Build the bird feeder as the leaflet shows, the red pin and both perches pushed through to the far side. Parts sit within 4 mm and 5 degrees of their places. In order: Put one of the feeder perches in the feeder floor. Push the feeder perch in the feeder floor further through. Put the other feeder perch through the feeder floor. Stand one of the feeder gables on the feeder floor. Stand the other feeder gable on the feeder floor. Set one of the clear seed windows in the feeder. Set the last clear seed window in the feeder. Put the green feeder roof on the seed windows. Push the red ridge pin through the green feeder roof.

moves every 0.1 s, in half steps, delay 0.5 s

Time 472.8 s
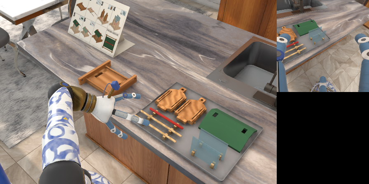C542 R491682418586550508492529405142t500418647i571541647m429541647e455641334

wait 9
R500500502502502500500
R498502509511508504500t500506500i495497500m505497500
R495504517522514508500t500512500i490494500m510494500
R491508526535522511500t500511500i490494500m510494500
R490512533546528513500t500509499i491495499m509495499
R490512539550534514500t500506500i491495500m509495500
R490514539550536514500t500505500i490495500m510495500
R490514539550536514500t500506500i490494500m510494500
R492516538548536517500t500507500i490494500m510494500
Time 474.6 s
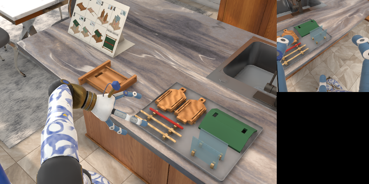C542 R490683421585552507483539410130t500427647i563536647m437536647e454640336

R492516540548536517500t500508500i490494500m510494500
R492516540548538515500t500508500i490494499m510494499
R492518538548540513500t500508500i490494495m510494495
R492518538546542515500t500508500i490494491m510494491
R492518540544542515500t500509500i489494487m511494487
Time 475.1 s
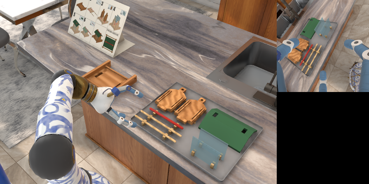C542 R487687430579561506452568445102t500437647i549529647m451529647e449635346

R494520540544542513500t500510497i490494490m510494490
R496520540544542513500t500512492i490494494m510494494
R496520540544544513500t500511489i491495499m509495499
R496522540544546513500t500512489i495497500m505497500
R496524540542546514500t500510493i495498500m504498500
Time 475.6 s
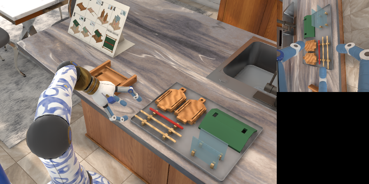C542 R484692440573568505432573493072t500448647i535520642m465520642e445631357

R496524540539544512500t500508497i496498500m504498500
R498522539539546512500t500506499
R498524541539548512500t500505500m502499500
R500524539540548514500t500505500
R500524539537548513500t500502499i499499499m502499499
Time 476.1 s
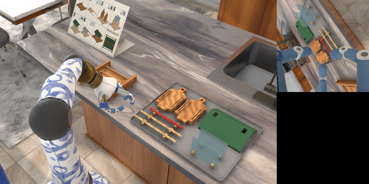C542 R482699452565576504434553553037t500468635i521512633m479512633e444630368

R502526538537550513500t500504498i495497497m505497497
R502528540535550513500t500500499i500500499m501500500
R502526538535550513500t500502501i501501501m499501501
R502526538535550513500
R503528536533550514500
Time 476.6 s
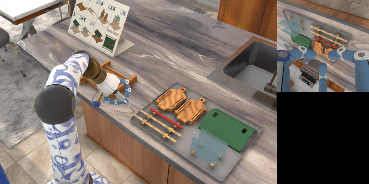C542 R481705462557582504463521590026t500477633i517510633m483510633e444629380

R506530538533552512500i501500500m499500500
R506528538533554512500
R505528536531552512500
R507528533529548512500
R506522527522538510500
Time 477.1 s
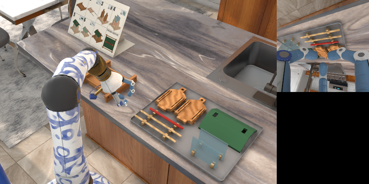C542 R481713473549587505508489599023t500480633i517510633m484510633e446631391

R502514518518528507500
R502506508509514504500
R500502502
hold
hold
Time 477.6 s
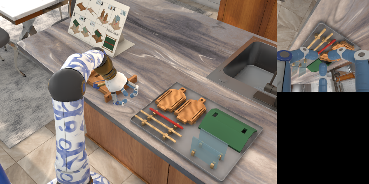C542 R483721482543590507554469578024t500480633i517510633m483510633e447633401

R504512501498500500500
R511528504496500503500
R516550507491500508500
R520564508490500510500
R522568510488502511500
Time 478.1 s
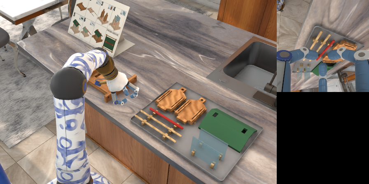C542 R483722484541591507562466571024t500480633i517510633m483510633e448634404

R520562508490502510500
R515550505493500507500
R509532504495500505500
R504516501
R502506502
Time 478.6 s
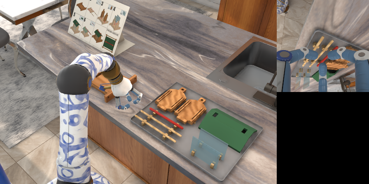C542 R486734485536593501564474572024t500480633i517510633m483510633e450637411

hold
hold
R506514499
R512530498
R514538497
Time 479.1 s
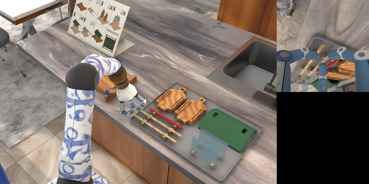C542 R489744486531595495566482573024t500480633i517510633m483510633e454642420

R512536498500500502500
R510532498
R508526498
R504514499
R502504500
hold
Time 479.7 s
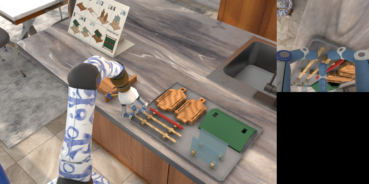C542 R491749486531595495566482573024t500480633i517510633m483510633e455644422

Rt500505500i496498500m504497500
hold
Rt500505500i496498500m505498500
Rt500504500i496498500m505498500
Rt500499500i496497500m505497500
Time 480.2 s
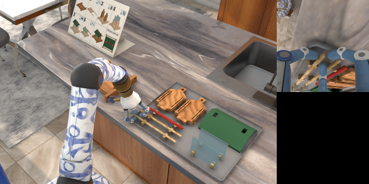C542 R492754486530595495566482573024t500480633i517510633m483510633e456646425

Ri498499500m505497500
Ri500500499m503498499
Rt500505497i497498497m502498497
Rt500508496i493496495m504497495
Rt500509495i491495494m506495494
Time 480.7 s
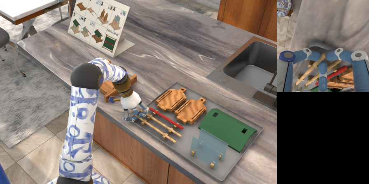C542 R492754486530595496566482573013t500486633i513508633m488508633e456646425

Ri493495495
Ri495494496m505494495
R500496500t500506497i499495498m503494496
R500488500t500504498i500495499m501495497
R500474498
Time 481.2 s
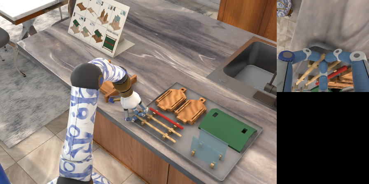C542 R492754486530595496566482573008t500486632i510507631m492507632e456646425

R500462498t500505497i500495499
R500454500t500506497m501494498
R500456500
R500468500
hold
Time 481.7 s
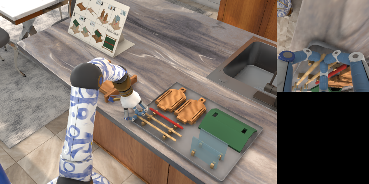C542 R492753486530595496566482573006t500486632i507506630m493507632e456645424

hold
R500500500i501495499m500494497
hold
B500502499
B501506497
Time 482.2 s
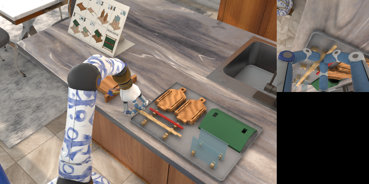C542 R492743486530595496566482573006t500486632i508506631m493506632e455642419

B503513495
B504520492
B506526488
B507533485
B509539483
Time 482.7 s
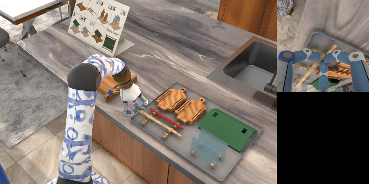C542 R492743486530595496566482573007t500486632i508506631m493506632e455642419

B510545481
B511549479
B512553477
B513558475
B513561474
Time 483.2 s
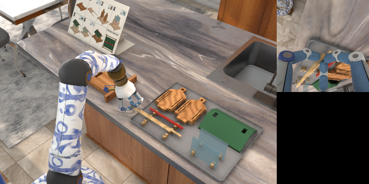C542 R487743490530595495569482570007t500486632i508506631m493506632e447642425

B514562473
B514563473
B515564472
B515564472
B514563473
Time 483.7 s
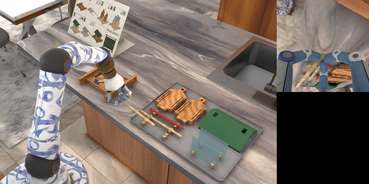C542 R473743503529595492575482564007t500486632i508506631m493506632e430642440

B513560474
B513558475
B512554476
B511551478
B510545480
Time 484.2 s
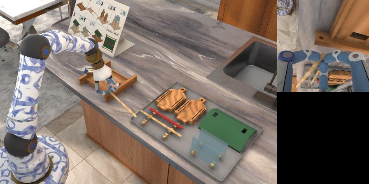C542 R460743517529595489580482557007t500486632i508506631m493506632e409642460

B509540482
B508534485
R502498498 B506529488
B504522491
B503515494
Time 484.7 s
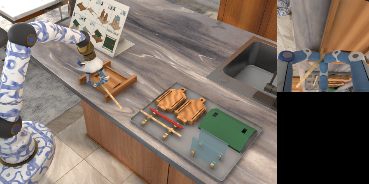C542 R448743532527595487585482550007t500486632i508506631m493506632e393642479

B502507497
hold
hold
hold
hold
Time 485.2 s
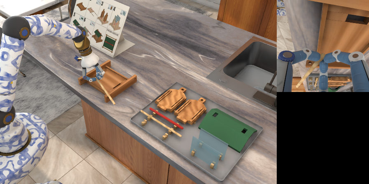C542 R442743541527595485588482545007t500486632i508506631m493506632e384642491

hold
R498500500
R484500511502498498500t500507495m499494498
R464498526505494495500
R439498543508488490500
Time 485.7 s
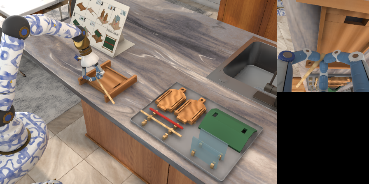C542 R442743541527595485588482545007t500486632i508506631m493506632e384642492

R420498555511484485500
R402500567513482483500
R393498575515482483500
R390500578515480483500
R388498578515480483500
R388498578517480482500
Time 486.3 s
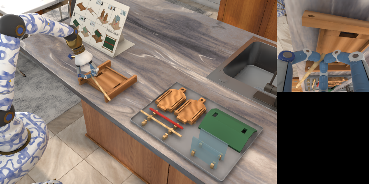C542 R433743548532594491584476549006t500486632i508506631m493506632e379641492

R390500578517480482500
R397504574513482485500
R406506570512484487500i500494498m501493497
R419514564509490492500t500508496i499493498
R432518557505494495500t500508495i499493497m502492496
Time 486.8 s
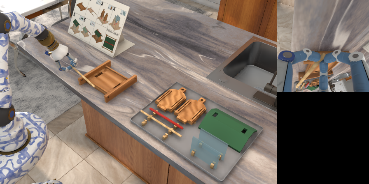C542 R404742567547588510569456557006t500486632i508506631m493506632e366639495

R452518547t500507496i500494498m500493497
R468514531t500506497i501495499m500494498
R483508516
hold
hold
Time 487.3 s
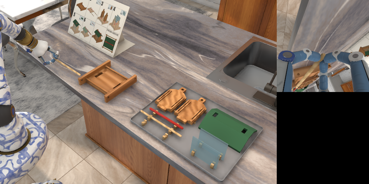C542 R379744586555580525556443560006t500486632i508506631m493506632e353644503

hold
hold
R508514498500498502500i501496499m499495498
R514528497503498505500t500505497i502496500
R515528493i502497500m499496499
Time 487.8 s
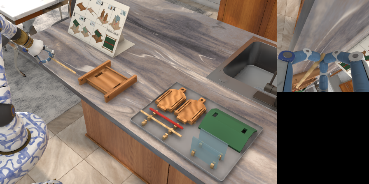C542 R373747591555580525555443560006t500486632i508506631m493506632e350649509

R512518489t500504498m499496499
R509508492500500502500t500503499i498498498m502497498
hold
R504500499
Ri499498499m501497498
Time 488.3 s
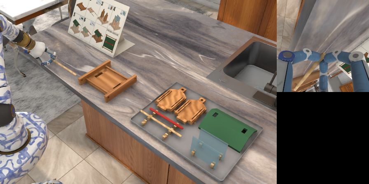C542 R375751591553580527556443560008t500486632i509506632m492506632e350649510

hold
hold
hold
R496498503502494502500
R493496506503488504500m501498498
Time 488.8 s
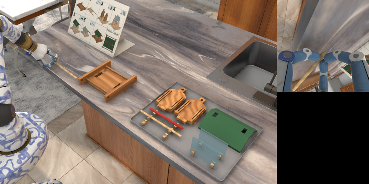C542 R377753590552581527557443560008t500485632i509507631m492506632e351649510

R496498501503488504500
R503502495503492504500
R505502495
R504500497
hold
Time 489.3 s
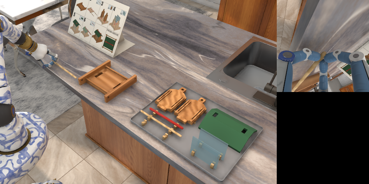C542 R376752590551581528556443561008t500485632i509507631m492506632e351649509

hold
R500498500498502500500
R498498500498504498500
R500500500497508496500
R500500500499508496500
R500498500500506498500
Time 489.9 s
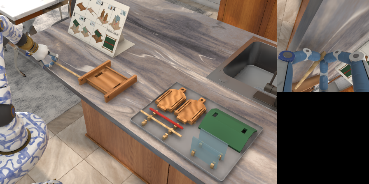C542 R377752590548581533553443563008t500485633i509507632m492507632e352647507

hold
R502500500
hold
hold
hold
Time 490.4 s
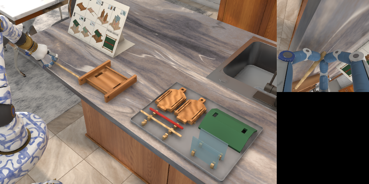C542 R376752590550581530555444561008t500485633i509507632m492507632e351648509

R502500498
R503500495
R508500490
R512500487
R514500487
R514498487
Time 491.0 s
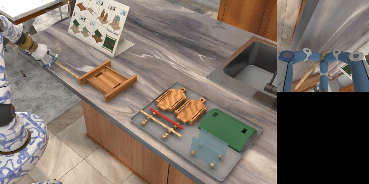C542 R377752590551581529556443561008t500485633i509507632m492507632e351649509

hold
hold
hold
R512502489498504498500
R526502476495506495500
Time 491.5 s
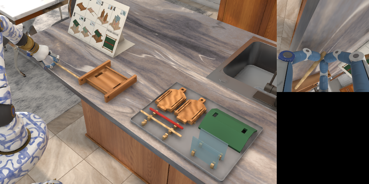C542 R379753587551581529556443561008t500486633i509507632m492507632e352647508

R539500463492508491500
R546500456489510488500
R548500455487512488500
R550502455487512488500
R551502453489512488500
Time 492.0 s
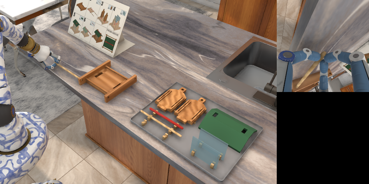C542 R382753585552581527556443560008t500486633i509507632m493507632e352647507

R549500453492510491500
R549500453
R549500451m499498500
R549500451500498502500
R548500453503496504500
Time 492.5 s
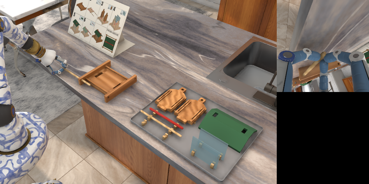C542 R395753574562577515556443561008t500485633i509507632m493507631e354646506

R539500461
R525500474
R516500487500500502500
R507500493
hold
